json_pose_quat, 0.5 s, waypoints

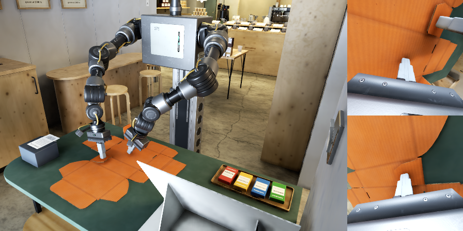R 628 -10 22, 11 24 -96, 1 -97 -24, 0. L 521 59 17, 1 -48 -88, 0 -88 48, 0. Base. Camera 1262 775 672, -77 -49 -42, -55 84 2
{"right": {"position": [0.628, -0.010, 0.022], "rotation": [0.123, -0.991, 0.003, -0.053], "gripper": 0.000}, "left": {"position": [0.521, 0.059, 0.017], "rotation": [0.247, 0.969, 0.003, 0.002], "gripper": 0.000}, "base": [0.000, 0.000, 0.000]}

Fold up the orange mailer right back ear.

{"right": {"position": [0.630, -0.024, 0.040], "rotation": [0.114, -0.992, 0.005, -0.056], "gripper": 0.005}, "left": {"position": [0.522, 0.059, 0.014], "rotation": [0.247, 0.969, 0.003, 0.003]}}
